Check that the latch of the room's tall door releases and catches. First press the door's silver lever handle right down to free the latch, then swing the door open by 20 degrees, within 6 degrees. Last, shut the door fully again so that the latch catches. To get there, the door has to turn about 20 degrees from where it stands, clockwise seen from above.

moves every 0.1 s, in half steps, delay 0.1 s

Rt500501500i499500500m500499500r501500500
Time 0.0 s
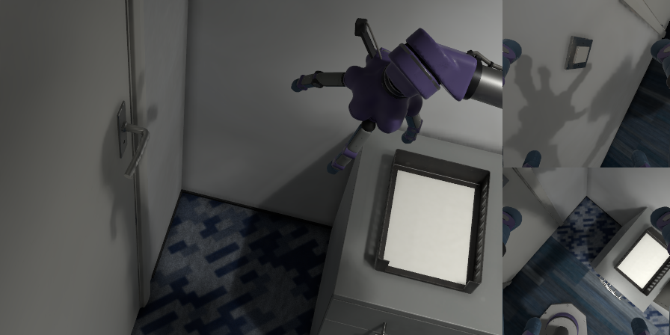C554 R571782482482591538593528476195t500390679i609500679m500609679r391500679 L449781270440579512557532576195t500610679i610500679m500390679r390500679

R490508503500496503500t500512500i488500500m500488500r512500500
R475518510501488507500
R456532519503480513500t500511500i489500500m500489500r511500500
R438544525505472516500t500506499i490500499m500490499r510500499
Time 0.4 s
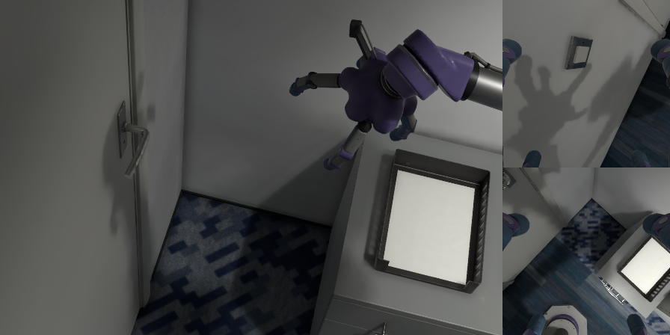C554 R568784484477590537593531482177t500401679i598500679m500598679r402500679 L449781270440579512557531576195t500610679i610500679m500390679r390500679

R428550528506470521500t500505500i489500500m500489500r511500500
R427552526506470521500t500505500i489500500m500489500r511500500
R424552526507470522500t500506500i488500500m500488500r512500500
R424554523508470524500t500508500i489500500m500489500r511500500
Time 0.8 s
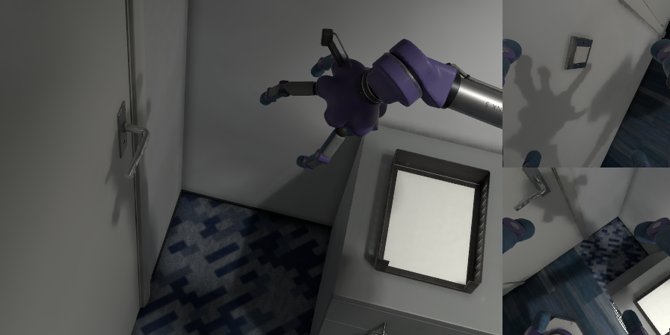C554 R553795489457584533589545503158t500408679i586500679m500586679r414500679 L449781271440579512557532576195t500610679i610500679m500390679r390500679

R423554522510470525500t500508500i489500500m500489500r511500500
R423556522510472525500t500509500i488500500m500488500r512500500
R425556520511474527500t500509500i488500500m500488500r512500500
R422558517511474527500t500509500i495500500m500495500r505500500
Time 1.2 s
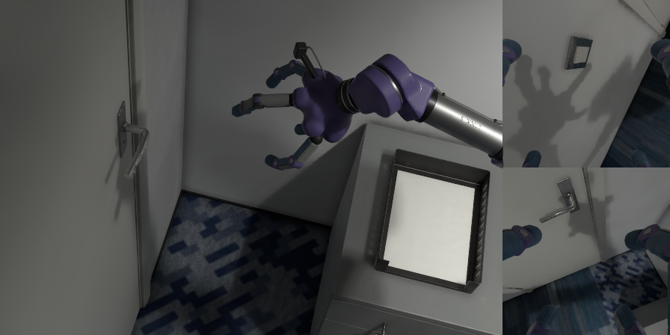C554 R536806493437573526577559525134t500418679i573500679m500573679r427500679 L449781270440579512557532576195t500610679i610500679m500390679r390500679

R425560515514476527500t500509500i495500500m500495500r505500500
R424562513515478529500t500509500
R427564511515480529500t500501500
R427564506516482531500t500507499i487500498m500487498r513500498
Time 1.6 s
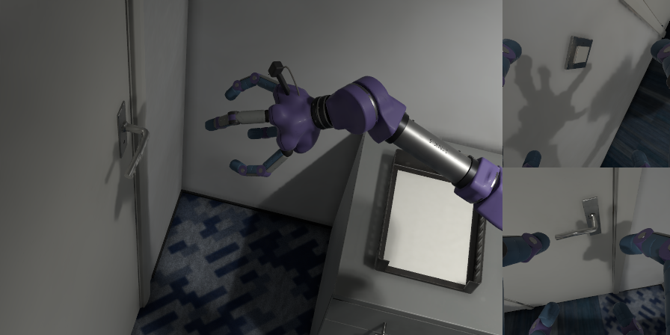C554 R520819496420556519559569543117t500430679i567500679m500567679r433500679 L449781270440579512557532576195t500610679i610500679m500390679r390500679

R421568503517484532500t500504500i499500500m500499500r501500500
R420570501519488531500t500508499i491500499m500491499r509500499
R419570497521492530500t500501501i506500501m500506501r494500501
R418570493521496530500
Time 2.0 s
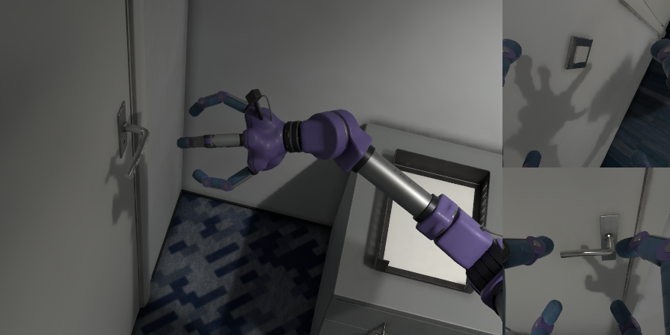C554 R502832496408535515537573558105t500435678i560500678m500560678r440500678 L449781270440579512557532576195t500610679i610500679m500390679r390500679

R427560491517500525500t500499500
R444548493514502517500
R469528496510502510500
R489512499
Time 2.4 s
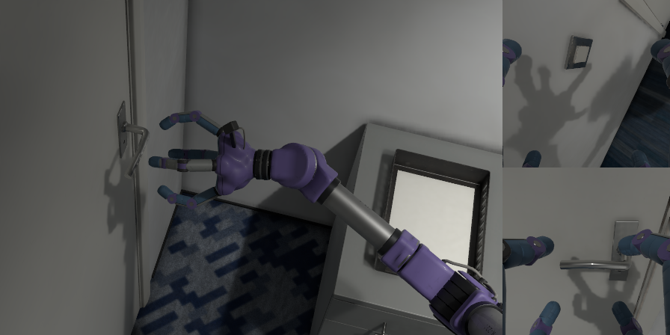C554 R488843495403519517525570566111t500435679i565500679m500565679r435500679 L449781270440579512557532576195t500610679i610500679m500390679r390500679

hold
hold
R485504504t500507501i493500500m500493500r507500500
R468508505t500512501i488500500m500488500r512500500
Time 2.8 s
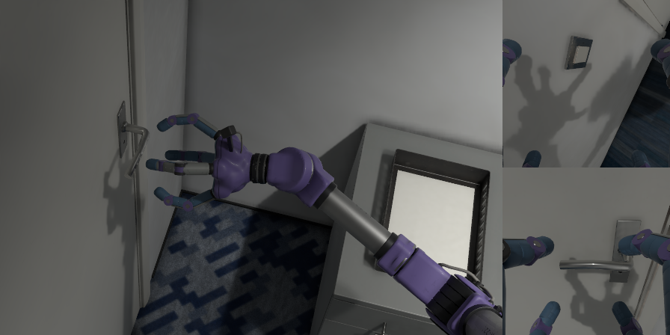C554 R487844495403518517525570567111t500435678i565500679m500565679r435500679 L449781270440579512557532576195t500610679i610500679m500390679r390500679

R454514506t500512500i488500500m500488500r512500500
R448514505t500512500i487500500m500488500r513500500
R446514506t500505499i494500499m500494499r506500499
R451512508t500512496i483500495m500483495r517500495
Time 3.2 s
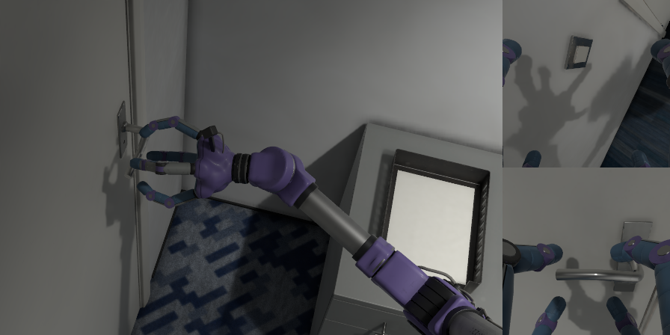C554 R477846496403518517524570567083t500449679i552500679m500552679r448500679 L449781270440579512557532576195t500610679i610500679m500390679r390500679

R461508508t500504499i495500499m500495499r505500499
R471506505t500509498i487500497m500487497r513500497
R480504503t500499501i501500501m500501501r499500501
R488502501t500496502i505500502m500505502r495500502
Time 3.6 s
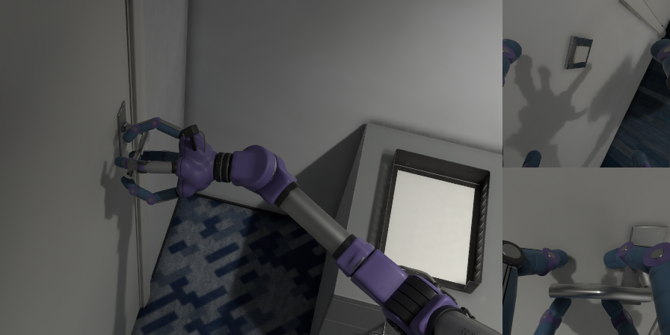C554 R470848497403518517524570567063t500458677i541500677m500541677r460500677 L449781270440579512557532576195t500610679i610500679m500390679r390500679

R496500501
hold
R500500500
hold
Rt500511500i494500501m500494501r506500501
Rt500508503
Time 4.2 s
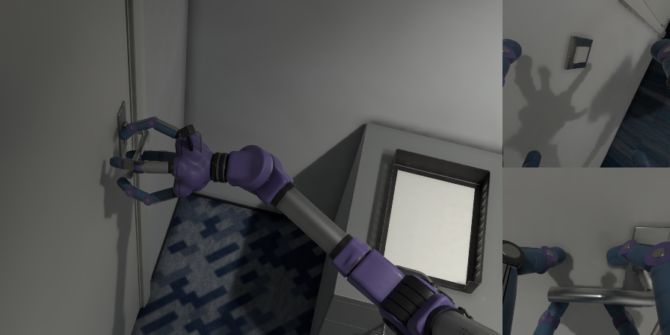C554 R469848497403518517525570567075t500453679i547500679m500547679r453500679 L449781270440579512557532576195t500610679i610500679m500390679r390500679

Rt500508502i494500501m500494501r506500501
Rt500508502i494500501m500494501r506500501
Rt500509501i494500501m500494501r506500501
Rt500510501i494500501m500494501r506500501
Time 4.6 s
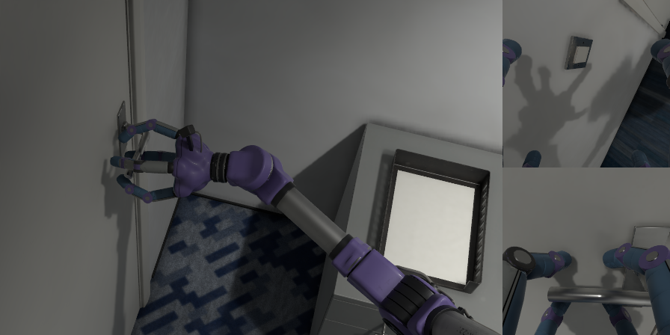C554 R469848497403518517525570567059t500463681i541500680m500541680r459500680 L449781270440579512557532576195t500610679i610500679m500390679r390500679

Rt500512499i494500501m500494501r506500501
Rt500514497i494500501m500494501r506500501
Ri494500501m500494501r506500501
Ri494500500m500494500r506500500
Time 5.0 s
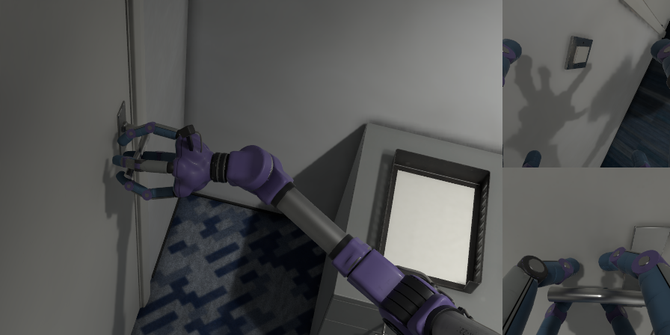C554 R469848497403518517525570567037t500477681i534500682m500534682r466500682 L449781270440579512557532576195t500610679i610500679m500390679r390500679

Ri492500499m500493499r508500499
Ri491500498m500492498r509500498
Ri491500498m500491498r509500498
R500502500i491500498m500491498r509500498
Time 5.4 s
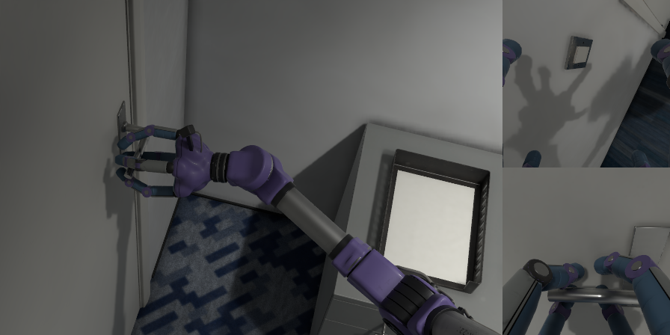C554 R469848497403518517525570567024t500483679i526500681m500527681r474500681 L449781270440579512557532576195t500610679i610500679m500390679r390500679

R498508501506500498500r506500498
R497516502515500496500m500496499
R495524504525500493500i499500499
R496532505531500491500
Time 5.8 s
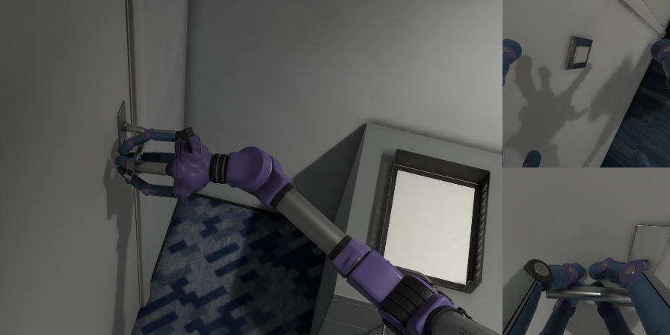C554 R468850497403518518526566570016t500483679i517500679m500518679r482500679 L449781270440579512557532576195t500610679i610500679m500390679r390500679

R497536510534500489500t500500499
R498536514534500489500t500501498
R498532517536500487500
R499534518536500487500t500503498
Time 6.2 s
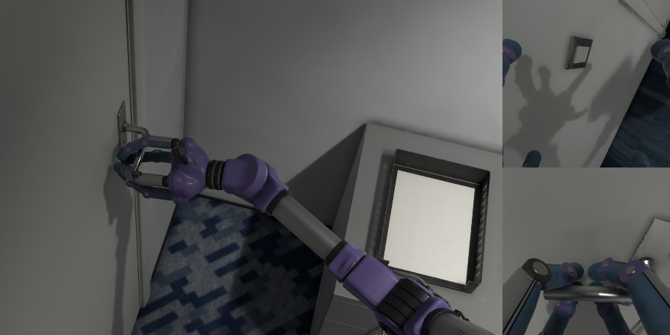C554 R468857499405520522530545584016t500482679i517500679m500518679r483500679 L449781270440579512557532576195t500610679i610500679m500390679r390500679

R503530520534500489500t500503499
R506528521531502488500t500504499
R506522518525502490500t500504500
R505516516521500494500t500504500
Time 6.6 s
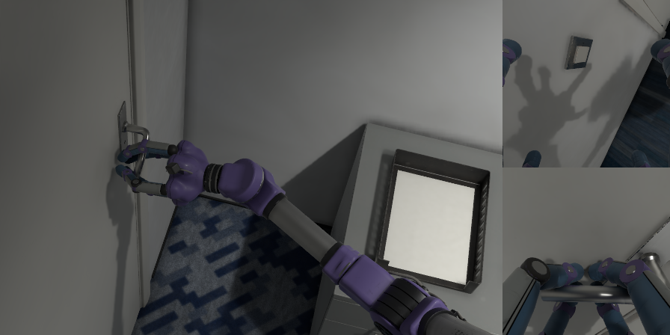C554 R468863504407522528533520592015t500483678i517500679m500518679r483500679 L449781270440579512557532576195t500610679i610500679m500390679r390500679

R504510512514500495500t500503501
R503506508508500497500
R508504504t500503499
R516504501500502500500t500502498
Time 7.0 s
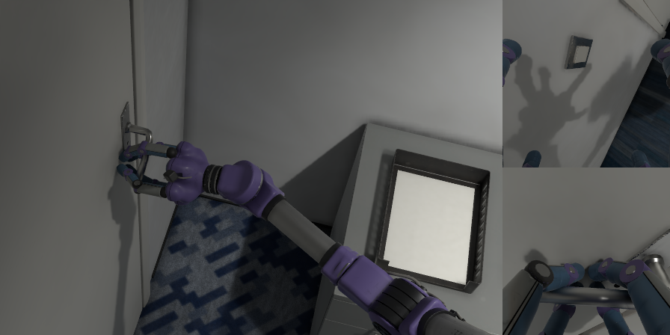C554 R468865505408523531533509594014t500483680i517500678m500518679r483500679 L449781270440579512557531576195t500610679i610500679m500390679r390500679

R532504495500502500500t500501497
R546502487501502502500t500500497
R560500479501504502500t500501496
R571498470501506502500t500503497
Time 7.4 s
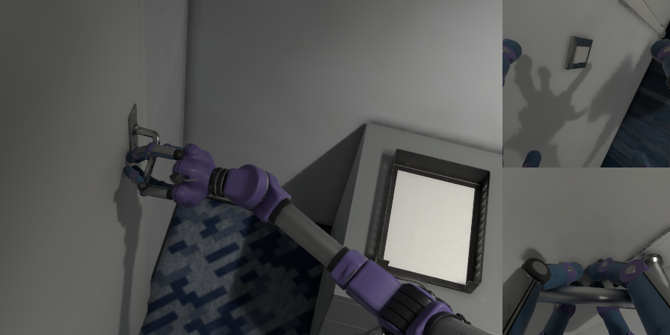C554 R473865504409523533536509593017t500481679i517500678m500518679r483500679 L449781271440579512557531576195t500610679i610500679m500390679r390500679

R579498464498506501500t500505498i501500501
R583500461498504501500t500507499i502499502
R585500459498504501500t500507501i503498503
R584500458498504501500t500507501i504497503
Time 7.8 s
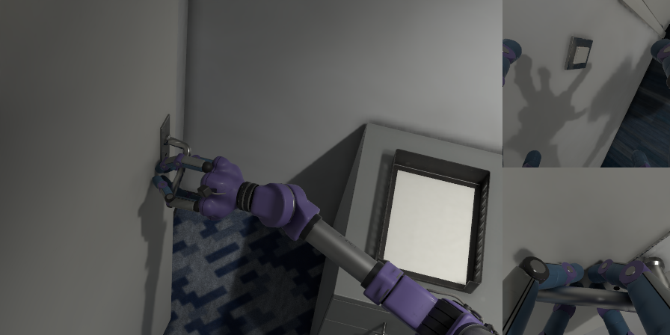C554 R489864498411523538541509591016t500482678i515501678m500518679r483500679 L449781271440579512557531576195t500610679i610500679m500390679r390500679

R581498455499502498500t500507500i507496504
R580498453499500498500i509496504
R574500455497498500500
R566500458496496498500
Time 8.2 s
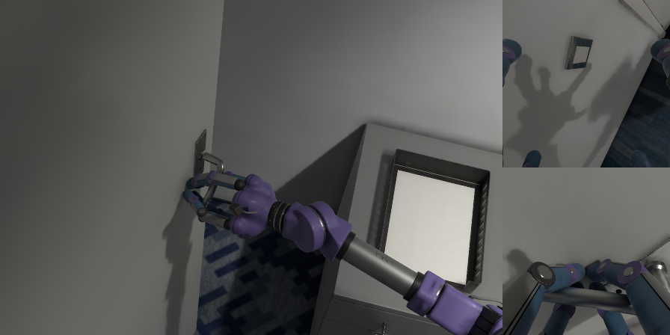C554 R506864489413524542546510588014t500484681i515500679m500518679r483500679 L449781270440579512557531576195t500610679i610500679m500390679r390500679

R553500464t500493500i504500501 L500500500
R542500470t500491500i506500501
R530502477t500491500i508500502
R518500484t500496498i509500503
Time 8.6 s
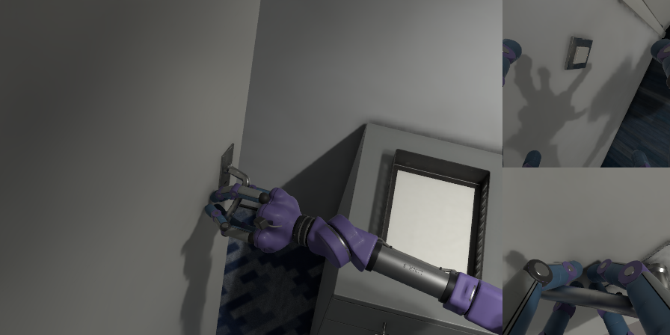C554 R517864482413525543546511588020t500478681i516500678m500517679r483500679 L449781271440579512557531576195t500610679i610500679m500390679r390500679

Rt500506495i510500504 L500500500
Rt500516492i507499504
hold
hold
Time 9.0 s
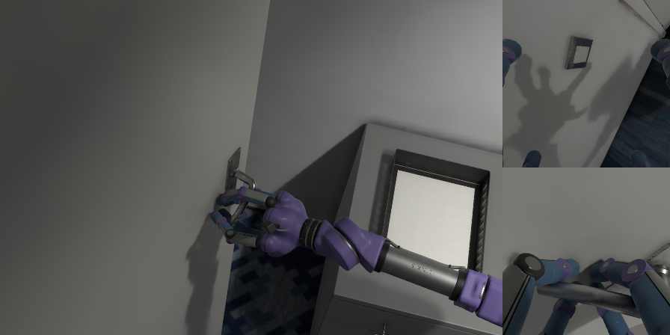C554 R519864480413525541545511589021t500477679i517502678m500517679r483500679 L449781270440579512557532576195t500610679i610500679m500390679r390500679

R495500504t500503502i500498501 L500500500
R489500511t500506501i499496501
R474502522t500507501i498494501
R461502531t500508499i499494501
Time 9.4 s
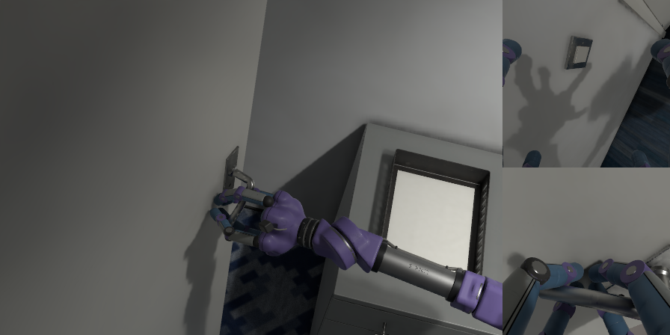C554 R518864481412525541545511589016t500482679i516501678m500517679r483500679 L449781270440579512557531576195t500610679i610500679m500390679r390500679

R444504541501498502500i503496503
R427504549504498502500t500506496i507500503m502503501
R416504555504496502500
R412506553504496502500
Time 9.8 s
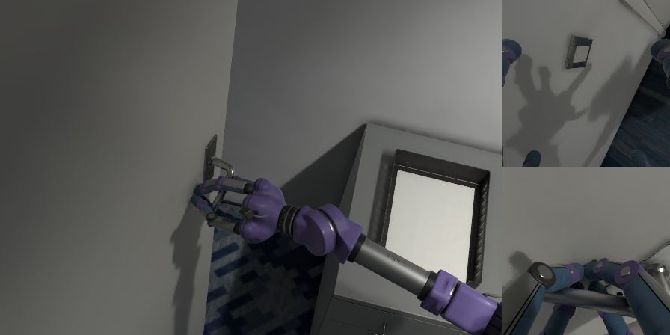C554 R506864489412524541544511589013t500484681i514496678m500517679r483500679 L449781270440579512557532576195t500610679i610500679m500390679r390500679

R408506548503494500500t500496499i506507501m499499500
R409506546503492500500t500493499i507510501
R412504540501492502500t500492499i508510502
R419502533500494500500t500493500i509508503
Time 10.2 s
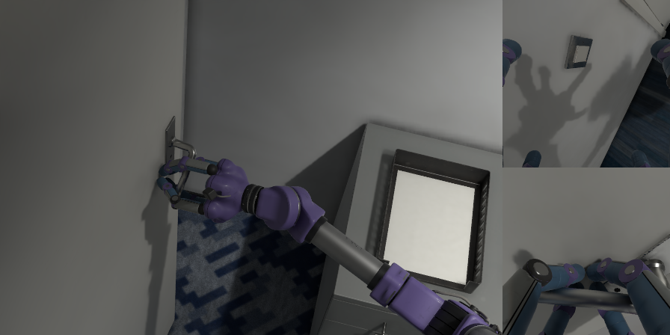C554 R487864499410522537540509591016t500482678i517501678m500518679r483500679 L449781270440579512557532576195t500610679i610500679m500390679r390500679

R433500524502496499500t500499501i505502503
R446502519502496499500t500506501i500495502 L500500503
R459502512t500508501i494490499
R469502509499496498500t500508501i492490498
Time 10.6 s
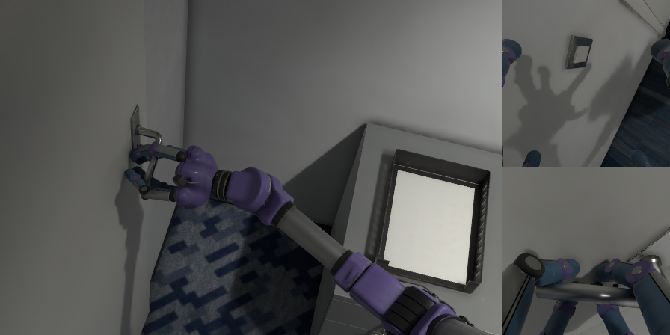C554 R472864504408522533536509593022t500476680i522507680m500517679r483500679 L449781270440579512557532576195t500610679i610500679m500390679r390500679

R476500508t500509499i492491497
R483500508502498499500t500512497i498499499
R489500509t500513494i502503501 L500500500
R491500507t500508494
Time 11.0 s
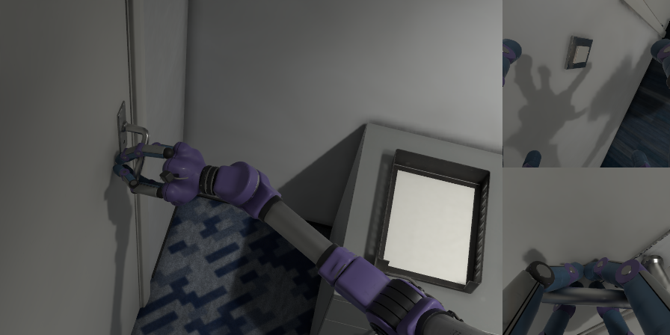C554 R467864505408523531534509594013t500484681i514495678m500517679r483500679 L449781270440579512557532576195t500610679i610500679m500390679r390500679

R493500508t500497498
Rt500492500i505502502
Rt500491500i509504504
Rt500488502i513506505
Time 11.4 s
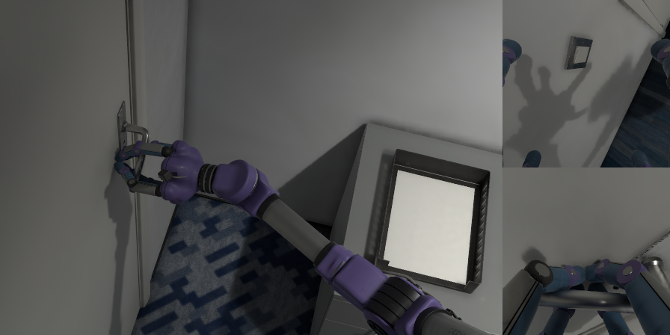C554 R466864506408523531534508594012t500486677i513498677m500517679r483500679 L449781270440579512557531576195t500610679i610500679m500390679r390500679

Rt500489504i514507506
Rt500493506i514507506 L498500501
R494500499498498501500t500500503i509504504
R492496496492498503500t500500501i502499501
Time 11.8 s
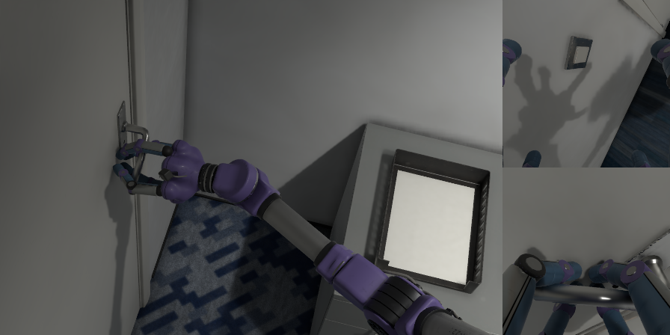C554 R466864506408523531534509594018t500479677i516503678m500517679r483500679 L449781270440579512557532576195t500610679i610500679m500390679r390500679

R487492493486500505500t500498498i499496499m500501500r499500500
R486482485476500508500t500495499i501496499m500504500r496500500
R487474480470498511500t500492500i505496500m500506500r494500500
R490470480466498511500t500481502i525497502m500520500r480500500
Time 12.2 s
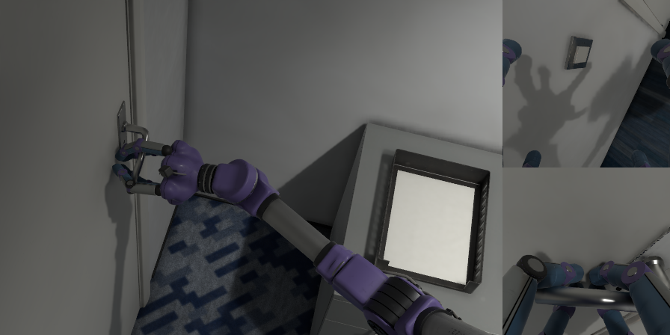C554 R465863504407522529534519592017t500482675i514503676m500518679r482500679 L449781270440579512557532576195t500610679i610500679m500390679r390500679

R491468482464498513500t500463503i541497502m500530500r470500500
R492466483464498513500t500452502i553497500m500536500r464500500
R493464485464500513500t500455501i553497499
R495462486464500513500t500463499i545497498
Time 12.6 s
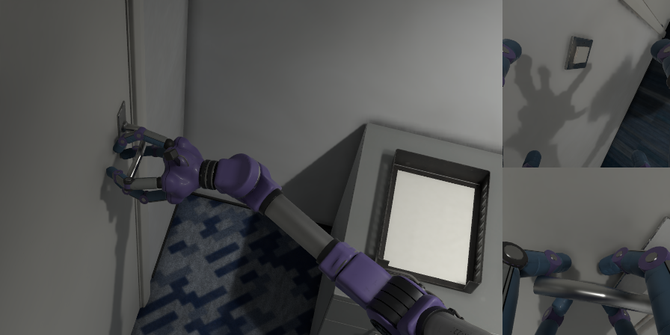C554 R465858501405521523530545584071t500454676i540501674m500544679r456500679 L449781271440579512557532576195t500610679i610500679m500390679r390500679

R500462487466500511500t500477499i535497499r494500500
R508466491471500508500t500506502i507499505
R518474494476500506500t500515503i492501506
R535480493t500516503i483502505 L500500500
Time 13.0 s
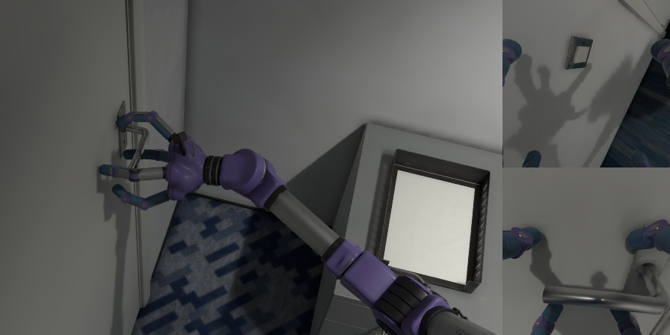C554 R466851498403518519526566571120t500420676i580498674m500559679r441500679 L449781270440579512557531576195t500610679i610500679m500390679r390500679

R554486491496498501500t500511501i486501502
R571486488498498501500t500503500i495500500m500494499r506500499 L502500499
R585484485t500511498i485500498m500482496r518500496
R593484483t500502500i496500500m500497500r503500500
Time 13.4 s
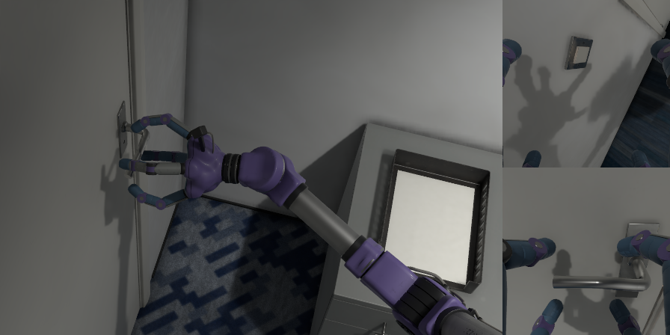C554 R477847496403518518525570567101t500438678i563500678m500559679r441500678 L449781270440579512557531576195t500610679i610500679m500390679r390500679

R593482483t500510499i487500498m500492498r508500498
R585484485t500497501i504500501m500511502r489500502 L500500500
R570486486t500498501i504500501
R551490491r490500502
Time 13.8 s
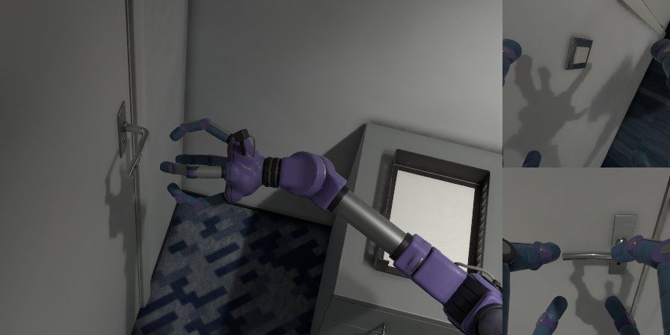C554 R496843493403518518525570567085t500445678i553500677m500550677r450500677 L449781271440579513557531576195t500610679i610500679m500390679r390500679

R534494494
R515498496m500502500
R504500499
hold
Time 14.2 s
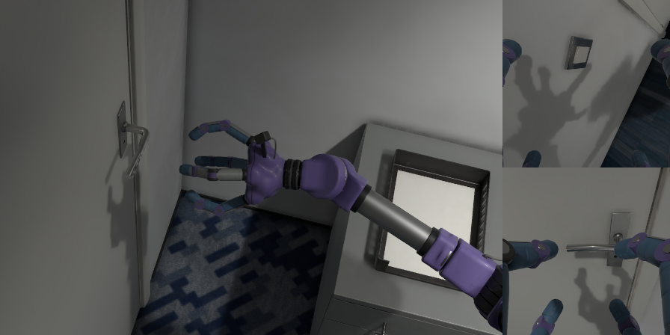C554 R504842491403518517525570567099t500441679i559500679m500559679r441500679 L449781270440579512557531576195t500610679i610500679m500390679r390500679

R500500500
hold
hold
hold
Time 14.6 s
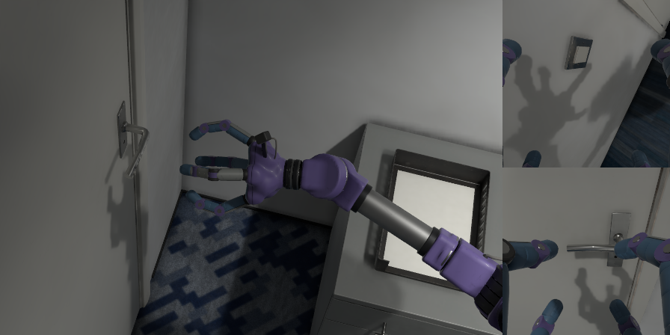C554 R504842491403517517524570567099t500441679i559500679m500560679r440500679 L449781270440579512557532576195t500610679i610500679m500390679r390500679

hold
hold
hold
hold
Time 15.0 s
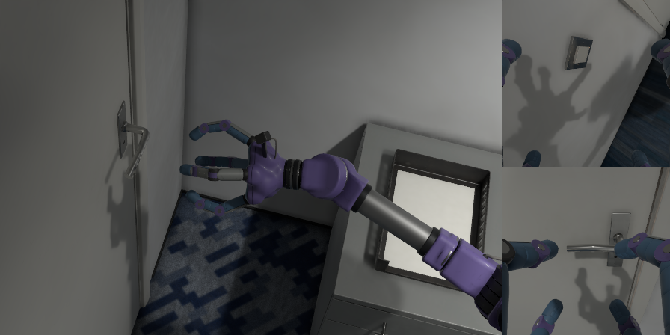C554 R504842491403517517524570567099t500441679i559500679m500560679r440500679 L449781270440579512557532576195t500610679i610500679m500390679r390500679

done
